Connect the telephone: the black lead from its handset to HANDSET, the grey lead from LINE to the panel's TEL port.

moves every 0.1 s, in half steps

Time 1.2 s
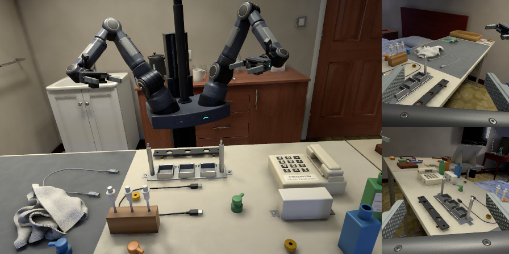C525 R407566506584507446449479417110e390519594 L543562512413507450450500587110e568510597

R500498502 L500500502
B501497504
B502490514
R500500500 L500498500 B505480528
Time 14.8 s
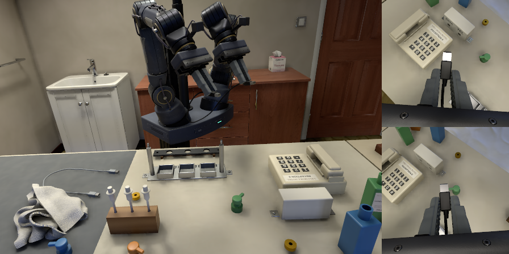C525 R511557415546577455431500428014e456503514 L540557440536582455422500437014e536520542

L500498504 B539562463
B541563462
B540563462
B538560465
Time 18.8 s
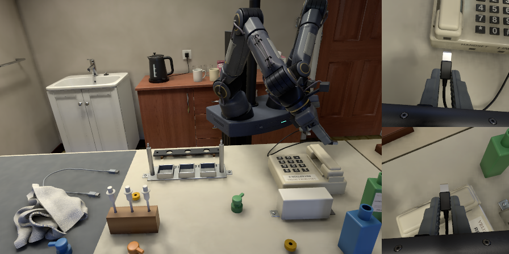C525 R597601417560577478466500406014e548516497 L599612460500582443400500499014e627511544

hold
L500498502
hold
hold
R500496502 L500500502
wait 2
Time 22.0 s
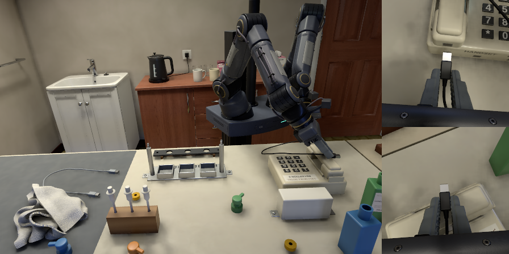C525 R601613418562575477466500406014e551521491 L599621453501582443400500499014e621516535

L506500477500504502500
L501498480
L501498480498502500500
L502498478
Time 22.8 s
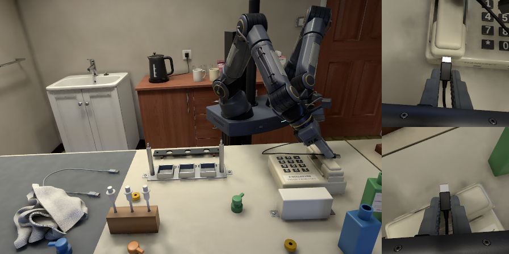C525 R601613418561575476465499406014e551521490 L599621449500583444400500501014e626519531

hold
hold
hold
R503532505 L502500469
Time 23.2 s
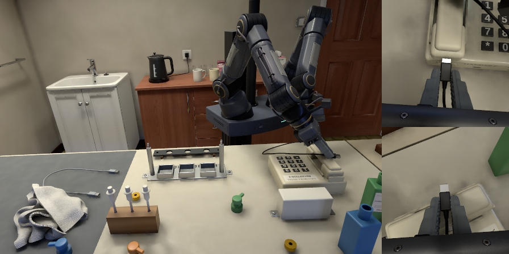C525 R601613418561575477465499406014e551521490 L599621448500583444400500500014e627519530

R503536505 L500500467
R503538505 L500500467
hold
hold
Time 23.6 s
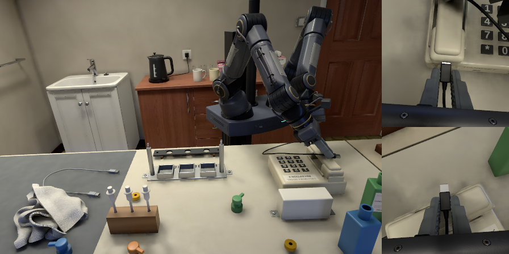C525 R601613418562575476465499406014e551521490 L599621447500583444400500500014e626520530

L500502475494500500500
hold
hold
L501502471494500500500
L500502467
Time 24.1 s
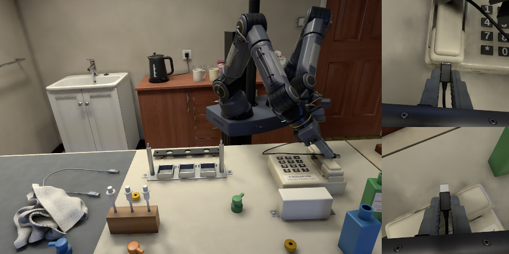C525 R601613418562575476465499406014e551521490 L599621446500582443400500500014e626520530

hold
hold
L501502463
L500502459491500502500
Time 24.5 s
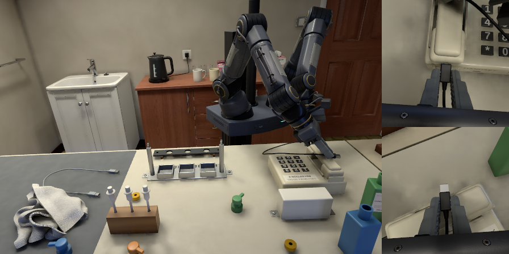C525 R601613418562575476465499406014e551521490 L599621446500583444400500500014e627520529

hold
L500502459
hold
hold
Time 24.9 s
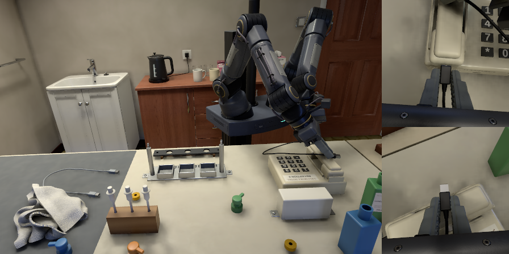C525 R601613418562575476465499406014e551521490 L599621446500583444400500500014e627521529

L501502473492500500500e473500499
L500502484494500500500e476496506
L500502494
L500502502498500501500
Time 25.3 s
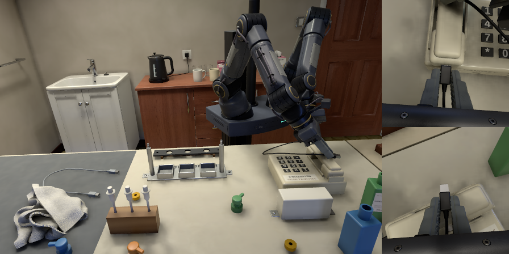C525 R601613418562575476466499406014e551521490 L599621446500582443400500500014e625520530

L499502504
hold
hold
L500502502500500500514
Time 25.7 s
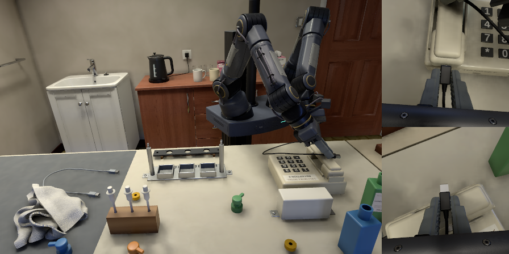C525 R601613418562575477466499406014e550521490 L599621446500582442400500500014e624519530

hold
hold
hold
hold
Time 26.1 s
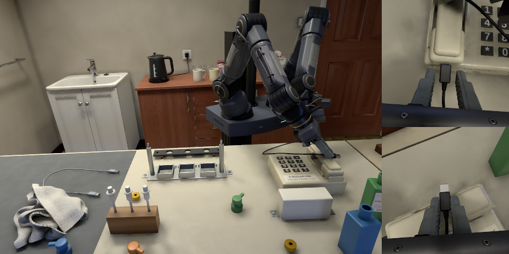C525 R601613418562575477466499406014e550521491 L599621446500582442400500500028e624519530

hold
R503526505 L501492504
R503504505 L501480513
R499472506 L502462517500506500500
R490434508 L501446519498512500500
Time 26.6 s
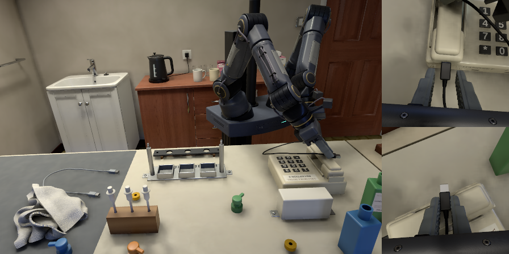C525 R601612418560577478466500406014e551520492 L599617448499582443400500501028e627517534

R473420516500508500500 L504442509498518501500
R456444528500520500500 L504456491498524501500
R446476534500530500500 L509470473498528501500
R443494537500534500500 L506474467496530501500
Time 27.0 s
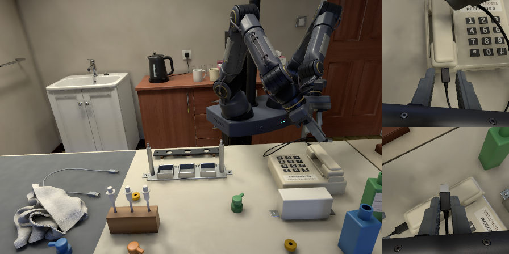C525 R593601423557577471455500411014e545512503 L600608446489581442402500517028e640516536

R445498540500536500500 L506476467496530501500
R450500543500538500500 L506476468496530501500
R459500547500536502500 L506476468496528501500
R468500554500536502500 L506478468496528501500
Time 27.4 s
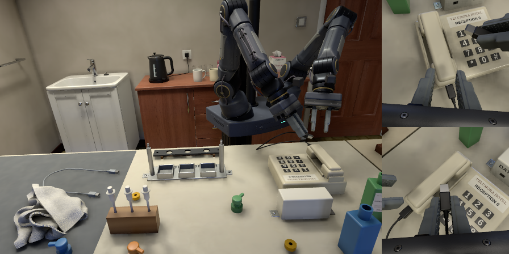C525 R583600431548576456433500426014e537506515 L601602439477579443407500538028e652523532

R477504558500536500500 L505478470496530501500
R485510558500536500500 L505478470497530503500
R493518554500536500500 L505476470497528503500
R502528548500536502500 L506476468495528503500
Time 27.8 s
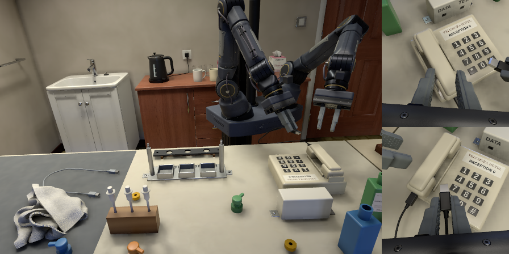C525 R579602443535576446416500446014e537503527 L602598432464578448417499556028e663532528

R508538543500536502500 L506474468495530503500
R511546538502536500500 L506476468497530503500
R513550538502536500500 L504478468497530503500
R513550538500536500500e590518512 L502486468496528501500
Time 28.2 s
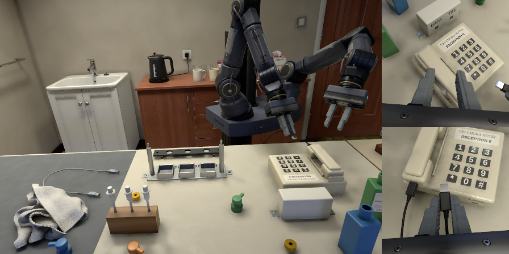C525 R581612451519577439404500470014e554505532 L603593425452576455431499573028e667543521

R513548538500534500500e592526519 L497504470496524501500e498560460
R511548538500534500500e607538535 L490528473498520501500
R511538530500528500500e601544548 L488540481500510502500
R507528522500522500500e580540543 L486532488
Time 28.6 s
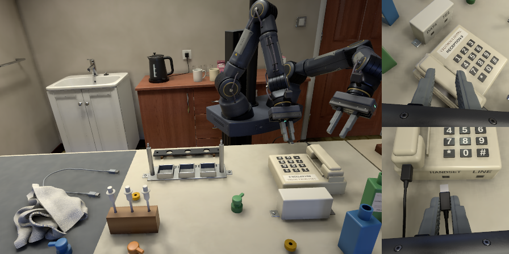C525 R584621458504576436400500494014e574512539 L602597419445574462442499581028e666554514

R503516513500512500500e548528529 L491520496498502500500
R500506506e522514512 L494510499
Re506504501 L498502501500500500500
hold
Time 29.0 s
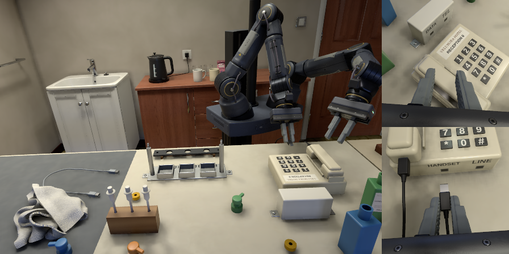C525 R585623459500576435400500499014e580515543 L601600418445574462443500582028e665556513

hold
hold
hold
R498500501 L497498503
hold
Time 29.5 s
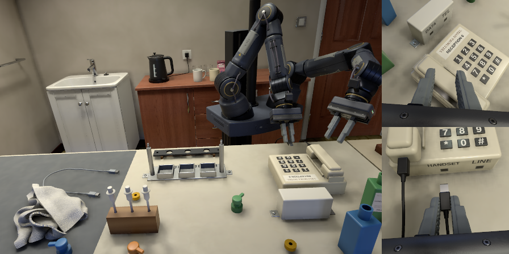C525 R584624459500577436400499499014e580515543 L601600419445574462442500582028e665556513

hold
R500500502
hold
R498500500500502500500 L498502501500500500472
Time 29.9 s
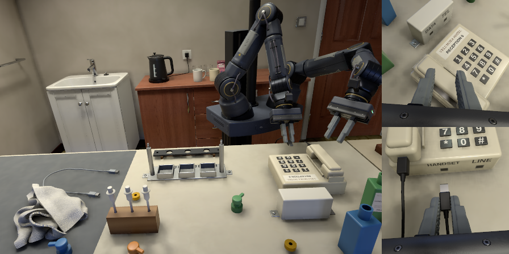C525 R584624459500577436400500499014e579515542 L601600419445574462442500582028e665556513

R499506498 L494516499
R500514494500500500500 L491534496
R499524487 L489548493
R500528484 L489554493
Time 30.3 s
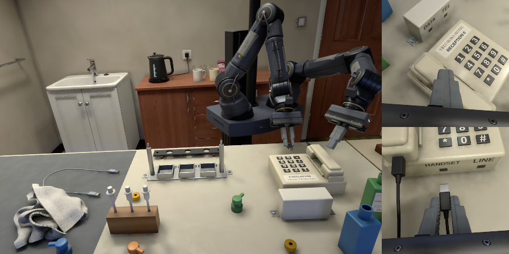C525 R584628457500577436400499500014e578514535 L599608417445574462443500582000e665559511

R502526484 L491550494
R502522484e486504434 L494544499
R501516486e483502444 L496536499
R499508487 L496536499
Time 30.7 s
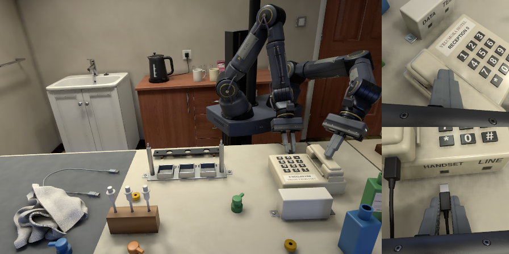C525 R585632454500577436400499500014e576515522 L598613417444573460442500582000e665563510

R500504492 L496538499
hold
R499500498
hold
R497500497 L496538501
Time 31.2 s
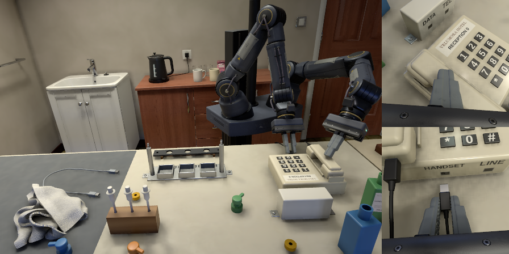C525 R585632453500577436400499500014e576515520 L598613417444572460442500582000e665564510

R495500486e483498479 L499538506
R492500475e476498465 L501538511
R492500473 L503538513
R498498477
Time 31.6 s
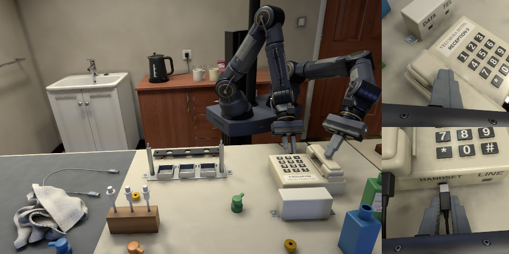C525 R584633449500577436400500500014e572515515 L598613417443571459442501581000e666564510

R501498480
R500498475496500499500
R500498467
R500498459
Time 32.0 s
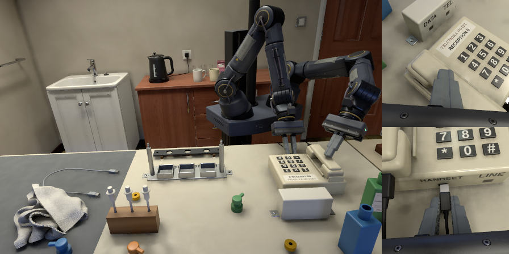C525 R584633449500578437400500500014e572516514 L598613417444571458442502581000e666564510

R500498451492500500500
R500496444
hold
R501498471
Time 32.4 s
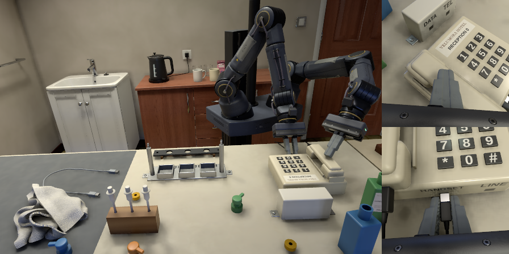C525 R584633445500577436400500499014e573516513 L598613417444571458441502581000e667564510

hold
hold
R502498484
R503498497496500499500
R502502507498500500500
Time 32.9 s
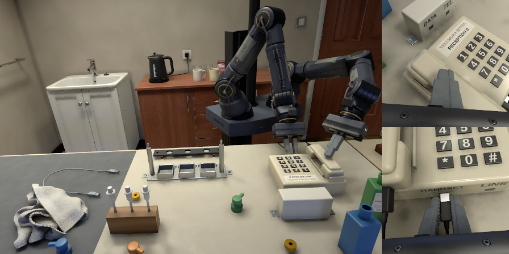C525 R584633445500576436400500500014e572516512 L598613417444571458442501581000e667564511

R502506517
R499514518
R499516512
R501512504
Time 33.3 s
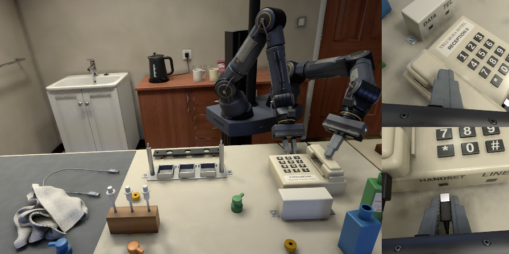C525 R584635448500576435400500500014e573517511 L598613417443571458442501581000e667564510

hold
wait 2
R500500502500500500510
R500500502500500500505
hold
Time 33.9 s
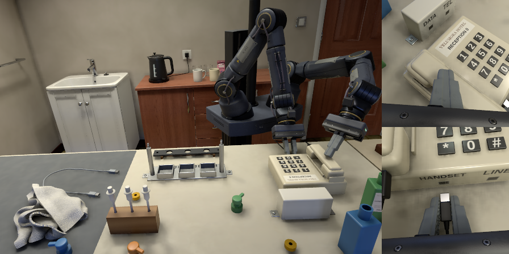C525 R584636448500576435400500500019e573518510 L598613417443571458442501581000e667564511

hold
hold
hold
R499498504e491498496
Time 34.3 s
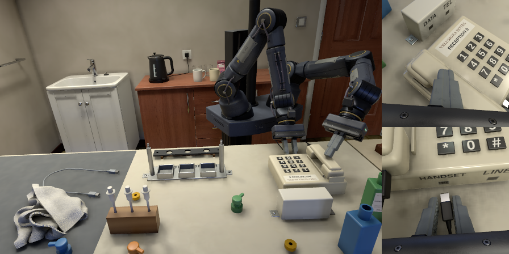C525 R584636448500576435400500500019e573518510 L598613417443571458442501581000e667564511

R499498510e487496495
R499500514e487496495
R498500516e489496495
R499500512e491496496
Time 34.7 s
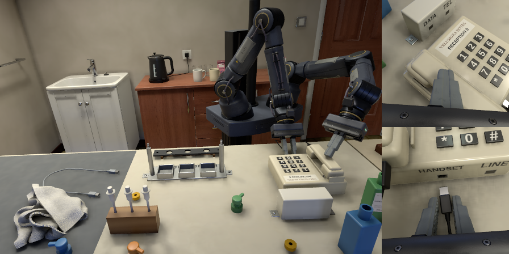C525 R584636451500576435400500500019e570517509 L598613417443571458442501581000e667564511

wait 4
R500498500500500500481
hold
hold
R500500502
